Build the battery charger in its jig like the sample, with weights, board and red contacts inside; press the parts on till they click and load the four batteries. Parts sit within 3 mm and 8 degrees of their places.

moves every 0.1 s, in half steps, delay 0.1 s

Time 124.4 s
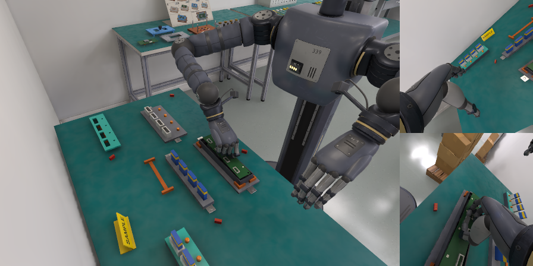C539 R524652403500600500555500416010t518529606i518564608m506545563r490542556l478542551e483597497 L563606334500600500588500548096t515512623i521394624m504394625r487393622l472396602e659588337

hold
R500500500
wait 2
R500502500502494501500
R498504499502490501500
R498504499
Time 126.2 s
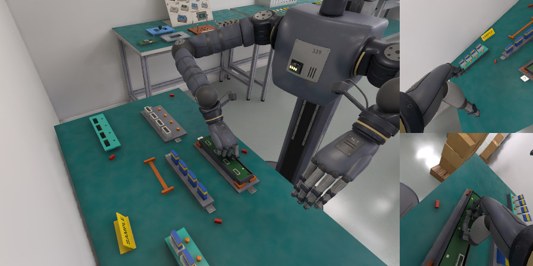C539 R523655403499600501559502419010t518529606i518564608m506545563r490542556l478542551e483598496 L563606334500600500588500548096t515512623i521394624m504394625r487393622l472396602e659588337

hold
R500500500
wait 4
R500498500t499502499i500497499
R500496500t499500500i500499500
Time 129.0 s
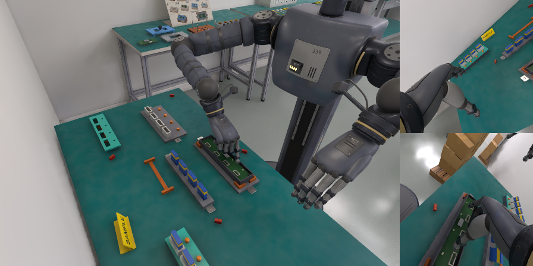C539 R523648403498600501559502419069t515489623i515603625m506544574r490540566l479539559e482596496 L563606334500600500588500548096t515512623i521394624m504394625r487393622l472396602e659588337

R514492509500490500500i500489500
R519492511500486500500i500490500
R523492514500482497500t500502498i500489500
R523492514498482499500t500510500i500489500
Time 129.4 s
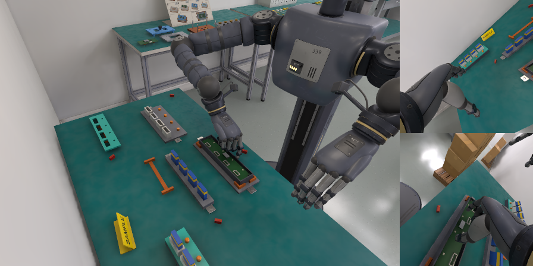C539 R526646405498600501564502424047t515504625i515588626m506544574r490540566l479539559e482595496 L563606334500600500588500548096t515512623i521394624m504394625r487393622l472396602e659588337

R523492514500482500500t500512500i500489500e498492496
R524492515500482500500t500511500i500488500
R524492515500482500500t500509500i500494500
R524494515501480498500t500509500i500495500
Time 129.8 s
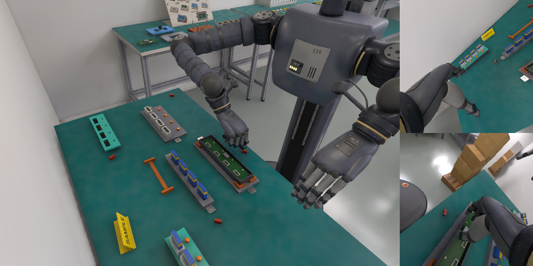C539 R531645408499600500574501433029t515515624i515574626m506544574r490540566l479539559e482594495 L563606334500600500588500548096t515512623i521394624m504394625r487393622l472396602e659588337

R523504514501480498500t500501500i500495499
R523516514501482498500t501504499i501490498m500500498r500500498l500500498
R524522515500482500500t500500499i500499500m500500501r501500500l500500501
R524522515498482499500t500505499i500498499m500499500r500500499l501500500
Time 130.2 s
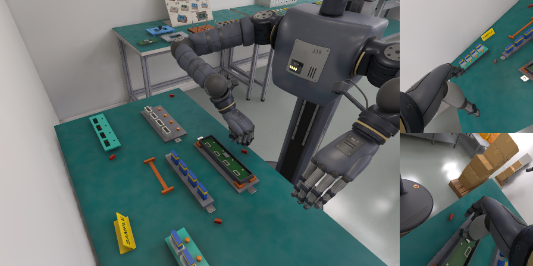C539 R536646411499600501583501445019t515521624i515566625m506544573r490540566l479539559e482595494 L563606334500600500588500548096t515512623i521394624m504394625r487393622l472396602e659588337

R521520512498484499500t500502501i500504501m500500501r500500501l500500501
R517520511500486500500t500501500i500499500
R512522507500490500500t500505499i500496499m500500498r500500498l500500498
R507520504501494498500t500501500i500502500m500500501r500500501l501500500
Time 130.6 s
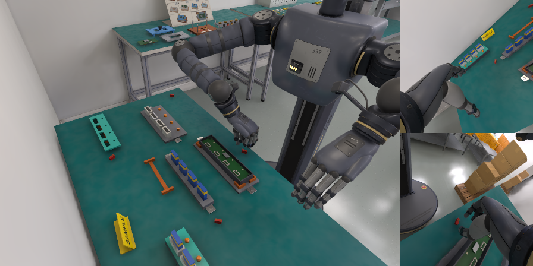C539 R541650414500600500590500456016t515524624i516567625m506543574r490540566l479539559e483599493 L563606334500600500588500548096t515512623i521394624m504394625r487393622l472396602e659588337

R503512503t500499501m500500501r500500501l500500501
R502504501500500500500r500500501l500500501
Ri499502500
hold
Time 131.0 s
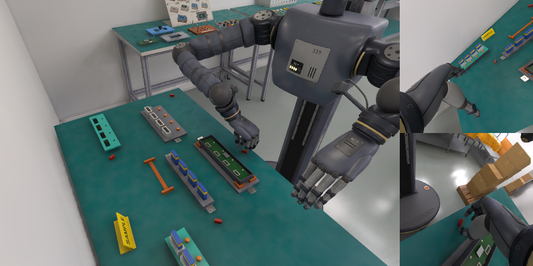C539 R542653415500600500591500458016t515525625i516568625m506543574r490540566l479539560e484600492 L563606334500600500588500548096t515512623i521394624m504394625r487393622l472396602e659588337

hold
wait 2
R500510500
R500520500
R500522500
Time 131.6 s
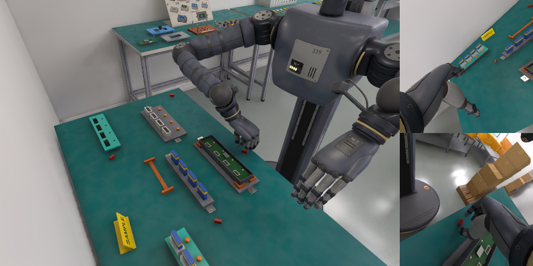C539 R542654415500600500591500458017t515524625i515569625m506544574r490540566l479539560e484601493 L563606334500600500588500548096t515512623i521394624m504394625r487393622l472396602e659588337

R499516502
R500510500
hold
hold
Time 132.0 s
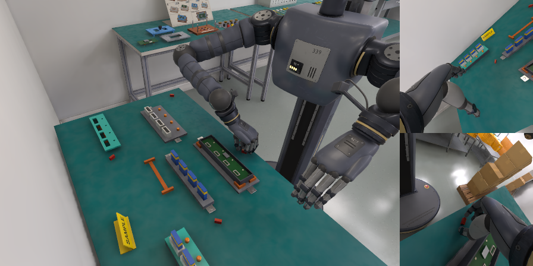C539 R542658415500600500591500458017t515524625i515569625m506544574r490540566l479539560e484602493 L563606334500600500588500548096t515512623i521394624m504394625r487393622l472396602e659588337

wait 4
Rt500507500i500496501
hold
Rt500506500i500495500
Rt500506500i501492500
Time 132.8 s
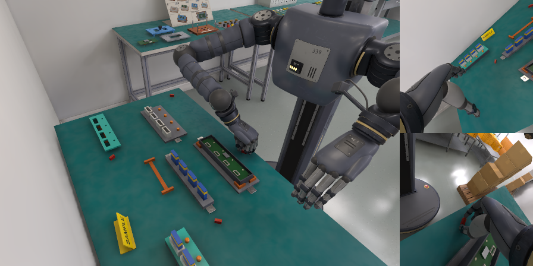C539 R542658415500600500591500458009t515530625i515566626m506543574r490540566l479539560e485602493 L563606334500600500588500548096t515512623i521394624m504394625r487393622l472396602e659588337

Rt500505500
Rt500503499i500497499
Rt500507497i501493497m500500498r500500498l500500499
R499500502t500508497i501492497m500500497r500500497l501500497
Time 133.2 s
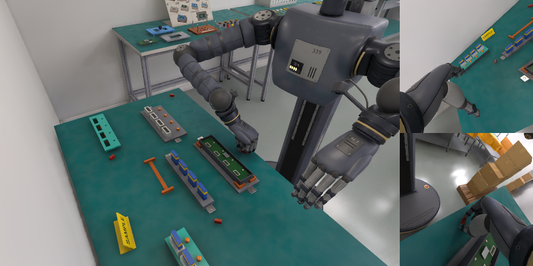C539 R542658415500600500591500458007t515531625i515563626m506544574r490540566l479539559e485602493 L563606334500600500588500548096t515512623i521394624m504394625r487393622l472396602e659588337

R499490502t500510498i501491498m500500497r500500497
R502474501t501509498m500500497r500500497l501501497
R496464499500502500500m500500497r500500497e492476501
R485460496500508500500m500500497r500500497l500500498
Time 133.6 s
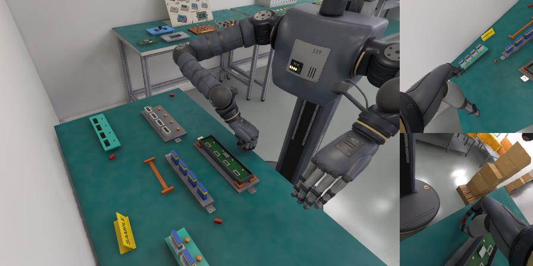C539 R542654415500600500591500458006t515532625i515563626m507544571r490540562l479540556e484601493 L563606334500600500588500548096t515512623i521394624m504394625r487393622l472396602e659588337

R469460490500520500500m500500497r500500497l500500498
R449460483500530500500
R433470481500538500500m500500497r500501498l500501498
R427488478500544500500
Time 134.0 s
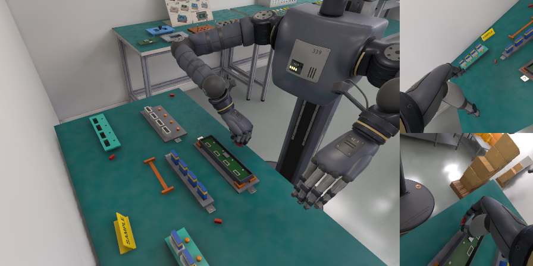C539 R533645412500600500582500443006t515532625i515563626m507544567r490540559l479540554e482596496 L563606334500600500588500548096t515512623i521394624m504394625r487393622l472396602e659588337

R430504478500544500500
R437514482500538500500m500501499r499502499l500501499
R452518486500528500500
R468520492500518500500
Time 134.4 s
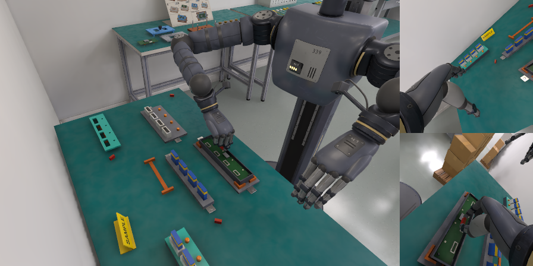C539 R519647408501600500561500421006t515532625i515563626m507545565r490542557l478541552e482595501 L563606334500600500588500548096t515512623i521394624m504394625r487393622l472396602e659588337

R483516496499510502500e500500503
Re498492499
hold
hold
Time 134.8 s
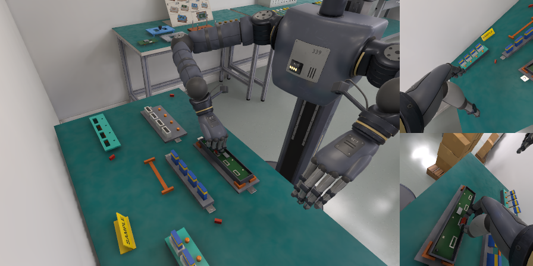C539 R515649407500600500556500417006t515532625i515563626m507545565r490542557l478542552e482595502 L563606334500600500588500548096t515512623i521394624m504394625r487393622l472396602e659588337

hold
R500500500
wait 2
R500502500
R500506500
R500510500
R502512501500502500500
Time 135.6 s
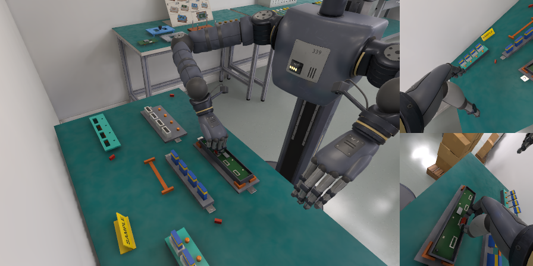C539 R515650407500600500556500417006t515532625i515563626m507545565r490542557l478542552e482595502 L563606334500600500588500548096t515512623i521394624m504394625r487393622l472396602e659588337

hold
R500502500500500500500
hold
hold
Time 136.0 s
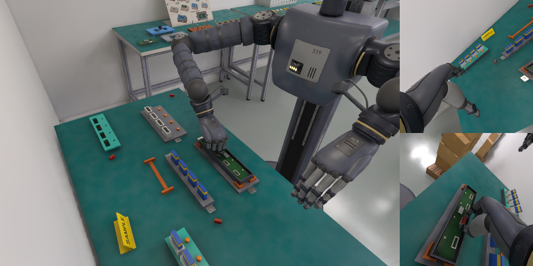C539 R515651407500600500555500417006t515532625i515563626m507545565r490542557l478542552e482595502 L563606334500600500588500548096t515512623i521394624m504394625r487393622l472396602e659588337

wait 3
R500498500t501504499i501495499
Rt501500500i500499500
R500498500t500499500i500501500
R500496500t500497500i500503500
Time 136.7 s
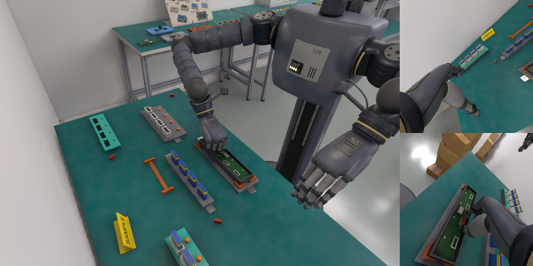C539 R515651407500600500555500417007t516532625i515563626m507545565r490542557l478542552e482595502 L563606334500600500588500548096t515512623i521394624m504394625r487393622l472396602e659588337

R500482500t500496500i500504500
R500470503t500493499i500507499m500500502r500500502l500500502
R493470515500496500500t500495499i500504499m500498504l501498503
R485478534500492500500m500499503r501497504l500499502
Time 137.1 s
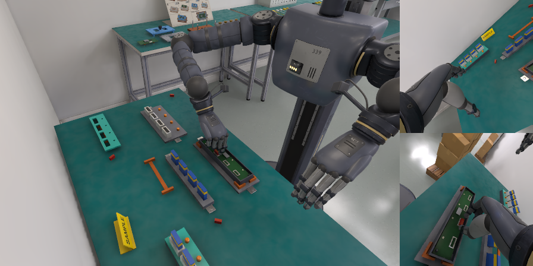C539 R515648407500600500555500417014t515527625i515568626m507545565r490542558l478542552e482594502 L563606334500600500588500548096t515512623i521394624m504394625r487393622l472396602e659588337

R469484565500486500500i500499500m499500506r500498504l501498503
R457488592501480498500m499500506r500498504l501498503
R450498610501476498500t500500501m500500502r500500502l501498503
R447506617500474500500m500500502r500500502l500500502
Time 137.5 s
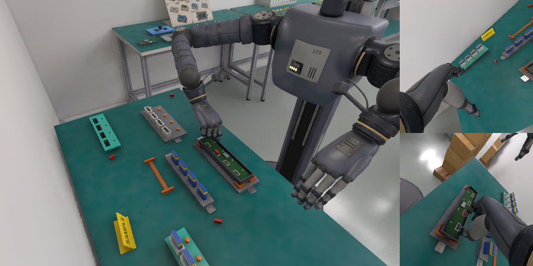C539 R509644420500600500563500423017t515524624i515570626m506544572r490540563l479539556e483591515 L563606334500600500588500548096t515512623i521394624m504394625r487393622l472396602e659588337

R445508619500474500500t500501500r500500502
R445510619503474500500m500500502r500500502l500500501e529472581
R444510620503474500500l500500501
R444508620500474500500l500500501
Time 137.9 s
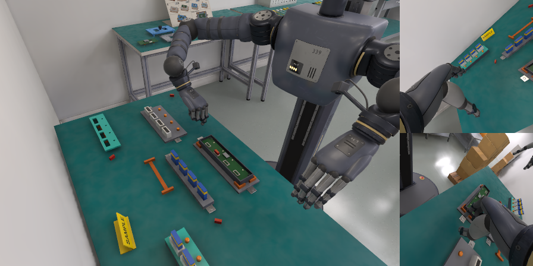C539 R497645446500600500577500436016t515525624i515569626m506543574r490540565l479539558e488587535 L563606334500600500588500548096t515512623i521394624m504394625r487393622l472396602e659589337

R447510620501472498500
R445510619503472500500
R444512620503474500500
R444512620502474501500
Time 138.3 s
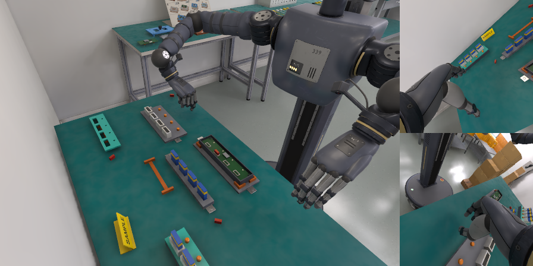C539 R485647472500600499588500453016t515525624i515569626m506543574r490540566l478539559e496583548 L563606334500600500588500548096t515512623i521394624m504394625r487393622l472396602e659589337

R444514620502474501500
R444514617503474500500
R451514605503476500500
R460514589503480500500
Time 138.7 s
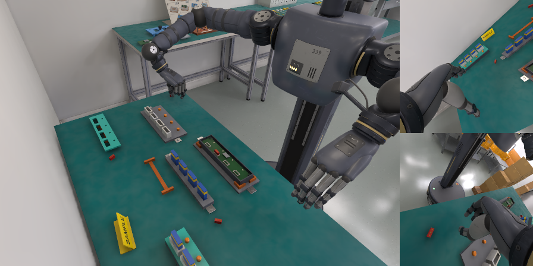C539 R473650497500600499596500471016t515525624i515569626m506543574r490540566l478539559e500580554 L563606334500600500588500548096t515512623i521394624m504394625r487393622l472396602e659589337

R472516562503486500500
R482516537502492501500
R493510518502496501500
hold
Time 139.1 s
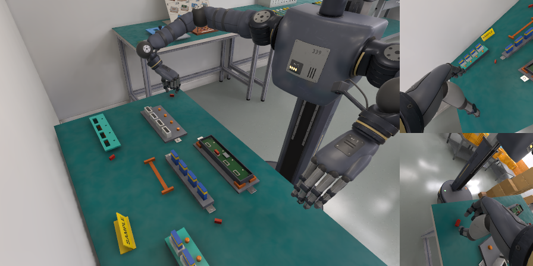C539 R467653512500600499598500481016t515525624i515569626m506543574r490540566l478539559e501580555 L563606334500600500588500548096t515512623i521394624m504394625r487393622l472396602e659589337

hold
R500500500
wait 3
R500510500500498500500
R500522500
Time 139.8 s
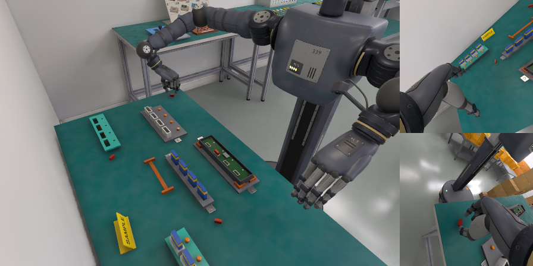C539 R466653512500600500598500482016t515525624i515569626m506543574r490540566l478539559e501580555 L563606334500600500588500548096t515512623i521394624m504394625r487393622l472396602e659589337

R500522500
R499516502
hold
R502502501
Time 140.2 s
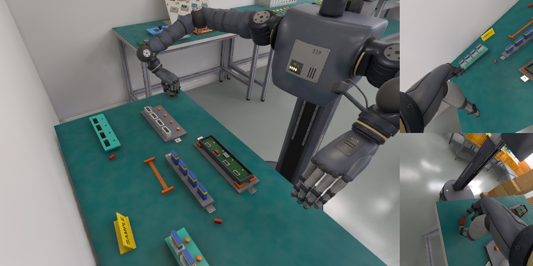C539 R466657512500600500599500483016t515525624i515569626m506543574r490540566l478539559e500581554 L563606334500600500588500548096t515512623i521394624m504394625r487393622l472396602e659589337

hold
R500500500
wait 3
Rt500504500i500495500
hold
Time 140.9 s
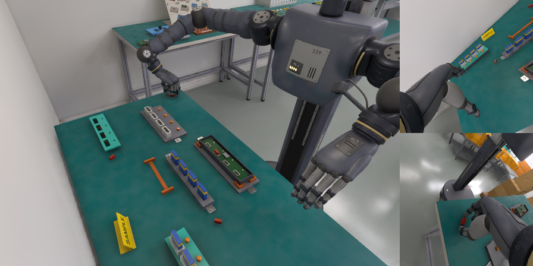C539 R466658513500600500599500483016t515525624i515569626m506543574r490540566l478539559e500581554 L563606334500600500588500548096t515512623i521394624m504394625r487393622l472396602e659589337

Ri500494500
Rt499503500i500494500
Rt499503500i500494500
Rt500503500
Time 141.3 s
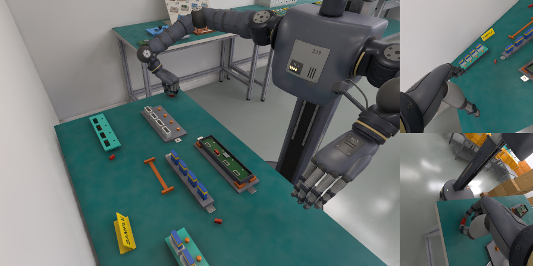C539 R466658513500600500599500483009t515529624i515563626m506543574r490540566l478539559e500581554 L563606334500600500588500548096t515512623i521394624m504394625r487393622l472396602e659589337

Rt501503499i501495498
Rt501507498i501492497m500500497r500501498l501501498
R500492500r500500497
R500476500t501509498i501493498m500500497r500500497l501501497
